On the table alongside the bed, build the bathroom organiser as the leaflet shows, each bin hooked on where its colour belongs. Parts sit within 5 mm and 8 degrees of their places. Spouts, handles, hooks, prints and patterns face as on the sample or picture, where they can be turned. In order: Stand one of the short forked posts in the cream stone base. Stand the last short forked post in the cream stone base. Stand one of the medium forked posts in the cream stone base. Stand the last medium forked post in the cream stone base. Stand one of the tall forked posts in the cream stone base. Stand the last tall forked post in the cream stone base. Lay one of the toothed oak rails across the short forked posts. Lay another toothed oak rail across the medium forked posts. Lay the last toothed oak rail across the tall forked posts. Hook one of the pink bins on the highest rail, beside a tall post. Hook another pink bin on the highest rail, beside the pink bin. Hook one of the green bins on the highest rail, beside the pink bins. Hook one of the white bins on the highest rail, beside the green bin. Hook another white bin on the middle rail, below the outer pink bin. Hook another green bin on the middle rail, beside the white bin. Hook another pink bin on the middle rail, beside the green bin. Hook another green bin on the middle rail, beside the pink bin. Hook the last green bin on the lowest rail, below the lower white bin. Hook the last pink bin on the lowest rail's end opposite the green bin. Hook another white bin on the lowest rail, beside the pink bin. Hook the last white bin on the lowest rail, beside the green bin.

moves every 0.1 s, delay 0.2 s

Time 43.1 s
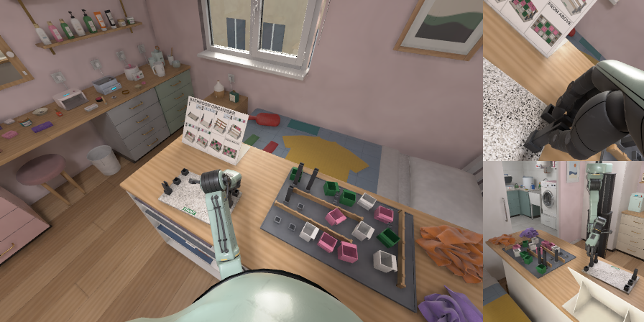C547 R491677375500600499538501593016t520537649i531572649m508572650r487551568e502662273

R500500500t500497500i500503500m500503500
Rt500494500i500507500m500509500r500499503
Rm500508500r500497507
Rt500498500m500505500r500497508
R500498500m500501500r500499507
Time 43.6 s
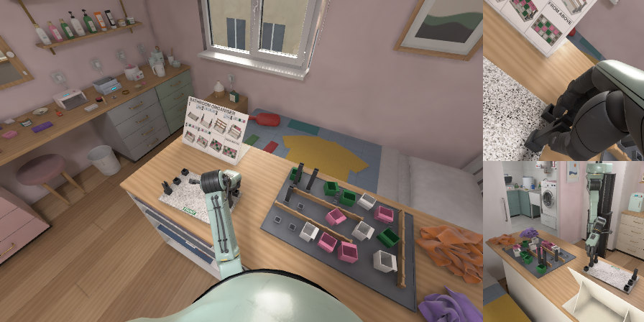C547 R490678375500600499538501593024t520533649i531577649m508576650r487551568e502662273

R500491500r500500505
R501483500
R506477501r500500502
R514476501500501499500
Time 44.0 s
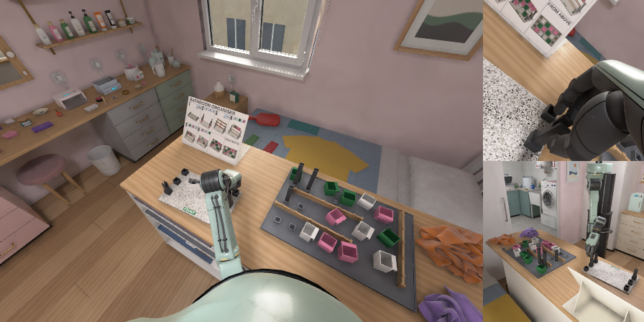C547 R490676375500600499538501593031t520531649i531580649m508581650r487549577e502662274

R529483502500502500500
R543490503500502500500
R550494504500503500500
R550497504500503500500
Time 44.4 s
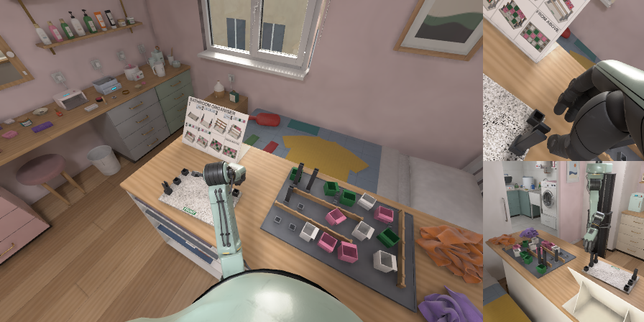C547 R497667375501600500539500592030t520531649i531580649m508581650r487549579e503661278

R550498504500503500500
R549499503500503500500
R549499503500503499500
R550499504500503499500
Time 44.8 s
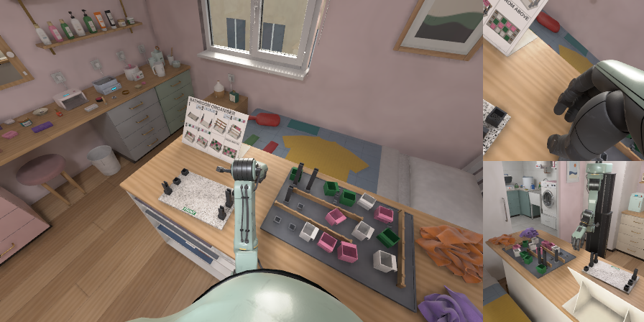C547 R519665377500600499543501590030t520531649i531580649m508581650r487549579e510660280

R550499504501503500500
R549500504501503500500
R547501503501503499500
R544502503
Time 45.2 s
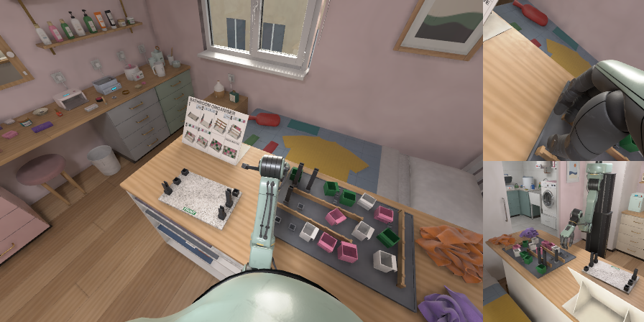C547 R541665379499600499547501588030t520531649i531580649m508581650r487549579e518659283

R532506502500502500500
R520508501
R508506501
hold
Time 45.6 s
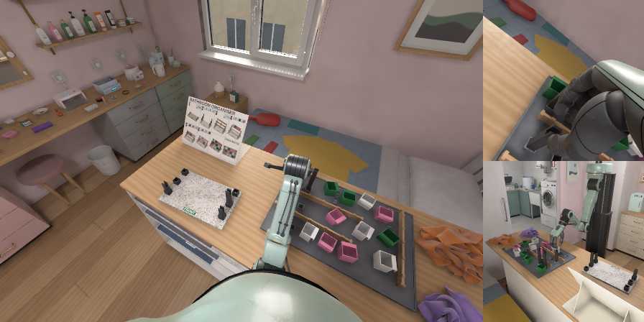C547 R560666380499600500550501587030t520531649i531580649m508581650r487549579e524657285

hold
hold
R500509500
R500519500500501499500
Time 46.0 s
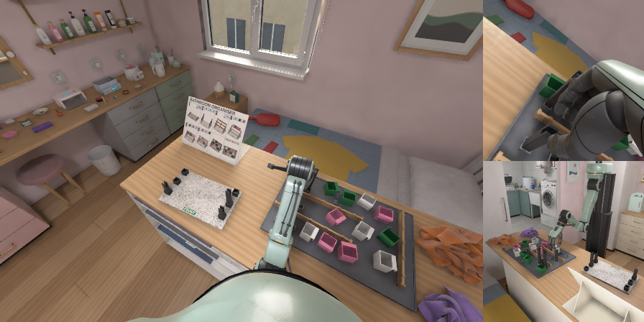C547 R562668380499600500550500587030t520531649i531580649m508581650r487549579e525657285

R500521500
R500518500t500502500m500499500
R500515500t500505500i500497500m500495500
R500511500t500505500
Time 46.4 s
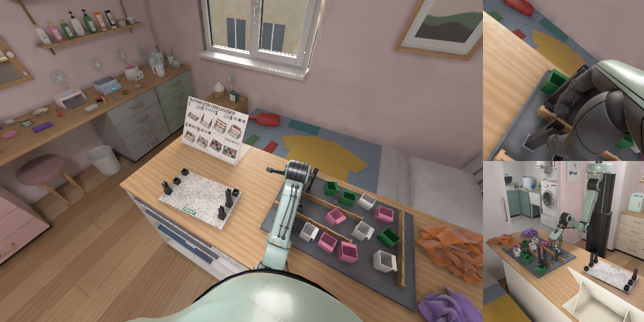C547 R562674380500600500551500586030t520531649i531580649m508581650r487549579e524659282

R500506499t500505500i500497500m500495500
Rt500504500i500496500m500495500
Rt500504500m500495500
Rt499500500i500496501m501500500
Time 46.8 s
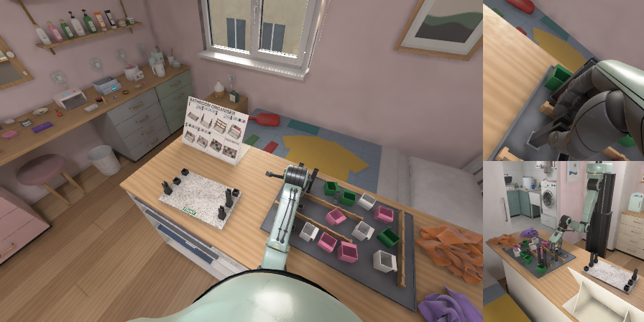C547 R562679380500600500551500586021t520536649i531578649m508576650r487549579e523660280

Ri500496501m500501500
Ri500498500
Rt501507498i499499499m499496499
Rt502513497i499498498m500494498r500500497
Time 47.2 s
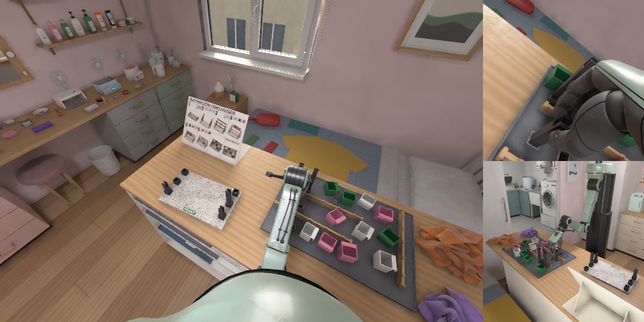C547 R562679380500600500551500586018t519537649i531574651m509575650r487549579e523660280

R500498500t502515496i499495498m500493497r500500496
R500490500i499494498
R499479501r500500497
R493469502r500500497
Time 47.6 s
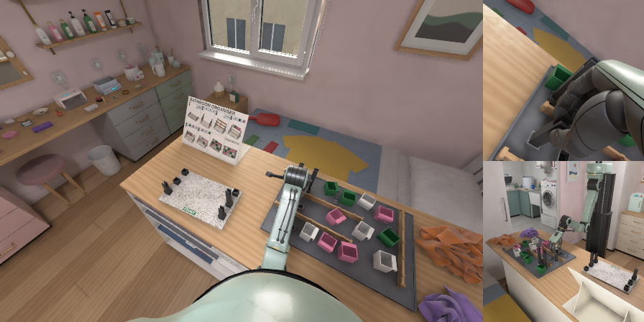C547 R562679380500600500551500586015t520539649i531574650m508574650r487549577e523660280

R484465503r500500497
R468472506500499500500r500501497
R454482509r500501497
R447490511499498500500
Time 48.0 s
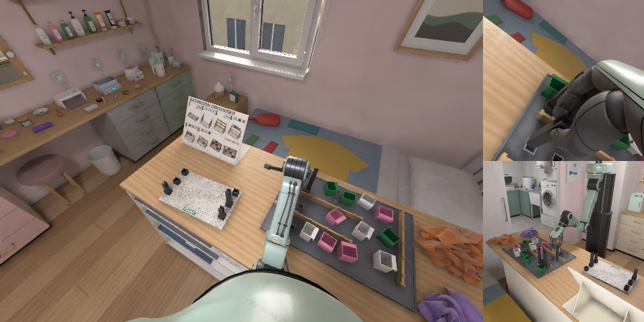C547 R559667381501600500551499586015t520540649i531574650m508573650r487549573e523658285

R446494511r500501497
R446497511500498501500
R447498510
R447498510500499500500t500512497r500501499
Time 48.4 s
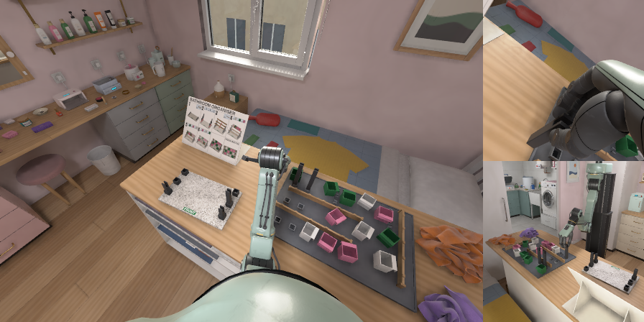C547 R537661385501600500549500587015t520540649i531574650m508573650r487550570e516656289

R446498511500498500500
R446499511
R447500511500498501500
R446500510
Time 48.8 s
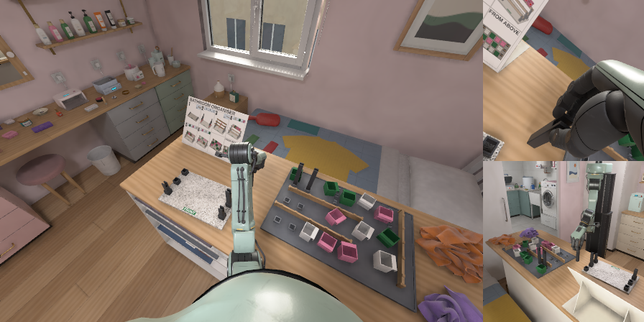C547 R513660390501600500547499588015t520539649i531574650m508573650r487551568e507655292

R446500510500498501500
R447500511
R447500511500499500500
R447500510500498500500
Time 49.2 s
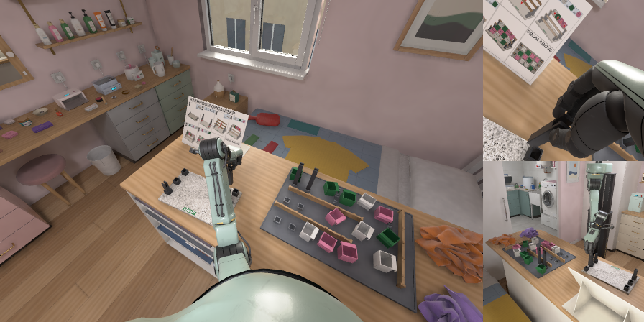C547 R489660395500600500545500589015t520539649i531574650m508573650r487551568e497652297

R446500510
R446501510501499501500
R447501511501498501500
R447501511
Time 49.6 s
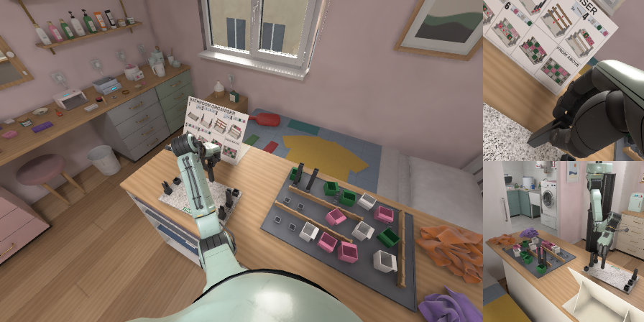C547 R465661399501600499543500590015t520539649i531574650m508573650r487551568e485646302

R447501510500498501500
R447502510
R448503511501499500500
R454506509501499500500
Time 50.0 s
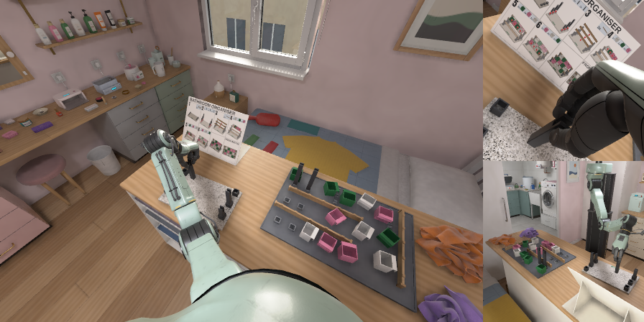C547 R441661404500600499541500591015t520539649i531574650m508573650r487551568e473637306

R462509507
R479511504500499501500
R495511502
R502507501
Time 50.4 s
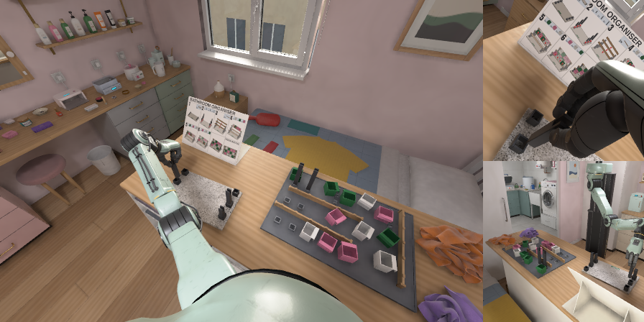C547 R421664408501600500540500592015t520539649i531574650m508573650r487551568e462626311

R502502500501500501500
hold
hold
R501501500
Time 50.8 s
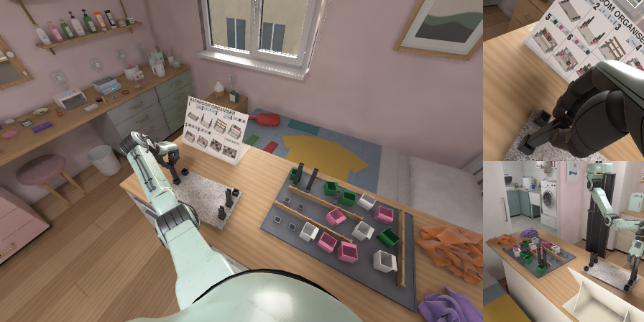C547 R419667408500600500539500592015t520539649i531574650m508573650r487551568e461626311

R502503500499499500500
R501504500
R500504500
R500504499
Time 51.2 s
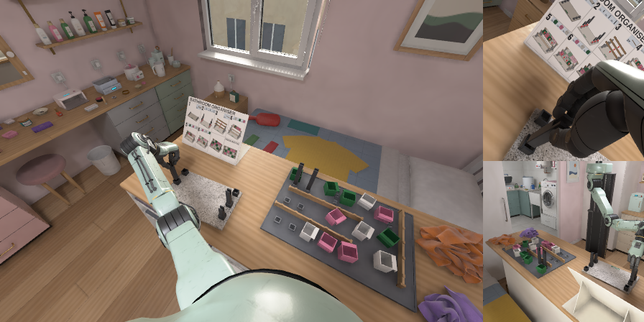C547 R419668408500600500539500592015t520539649i531574650m508573650r487551568e462627310

R500504499
R501504500
R501504500
R501505500
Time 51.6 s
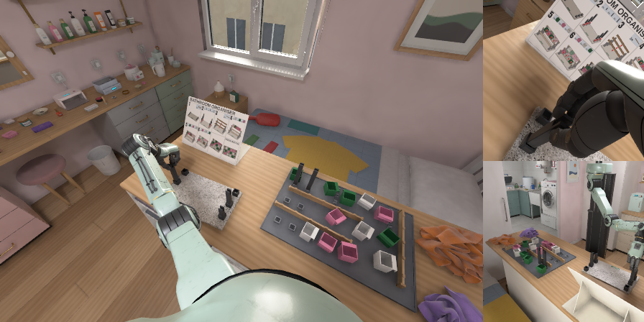C547 R419670408500600499538501592015t520539649i531574650m508573650r487551568e462627310

R500506499
hold
R500503500
hold
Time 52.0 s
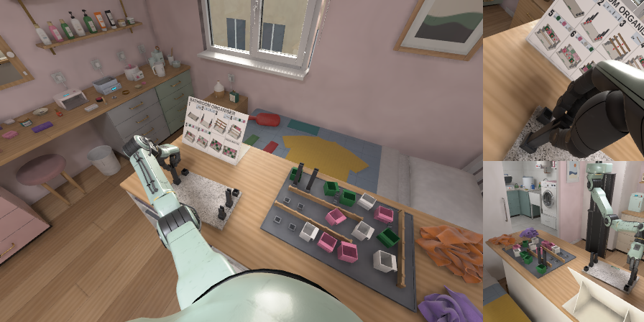C547 R419672408500600499538501592015t520540649i531574650m508573650r487551568e462627310

hold
R500508500t500514496i499493498m499493498
R501513500t501519494i499490497m499491497
R501516499
R501518499t501520493m500490496
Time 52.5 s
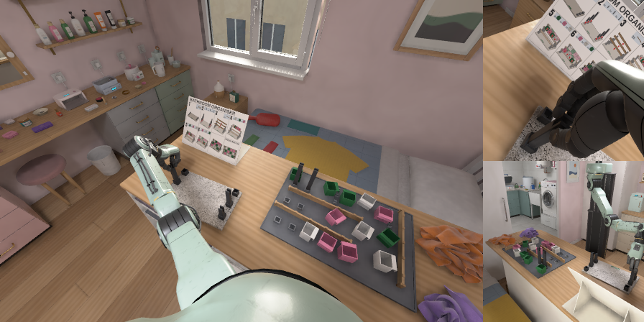C547 R419672409500600499538501592015t520540649i531574650m508573650r487551568e462627310

R501518499
R501516499
R501512500t501519494
R501511499
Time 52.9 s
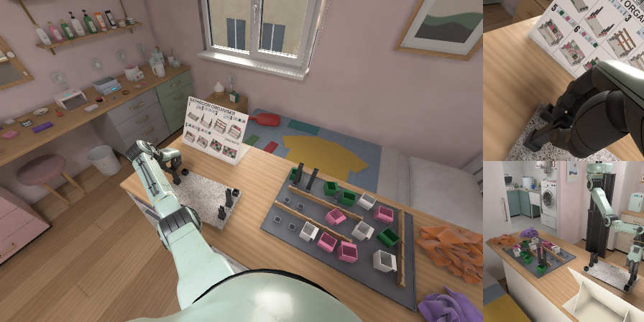C547 R419677409500600500538500592014t520540648i531573650m508573650r487551568e462628310

R501511499499500500500
hold
Rt502520493
R501510500
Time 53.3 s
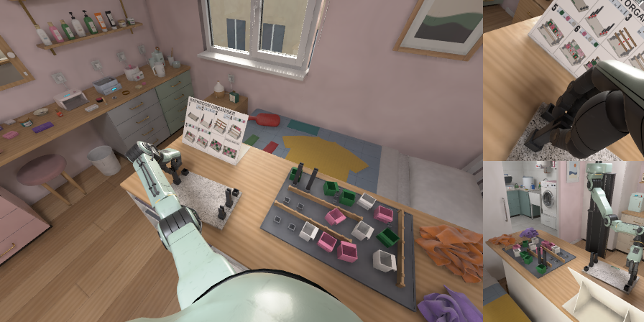C547 R419678409499600500538500592014t520540648i531573650m508573649r487551568e462628310

R501506500
R501501500t501515495i499493498m499493497
R501501500t500505499i499498499m500497499
Rt499500500i500501500m500501500
R501501499t500499500
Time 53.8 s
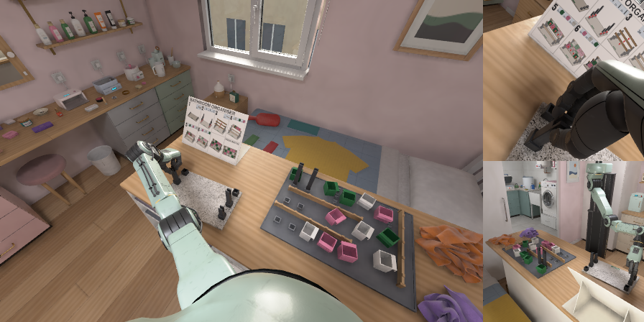C547 R419677408500600500538501592014t520540648i531573650m508573649r487551568e463628310

Ri500501500m500501500
Ri500501500m500501500
Rt500498500i500503500m500503500
Rt500494500i500506500m500506500r500499503
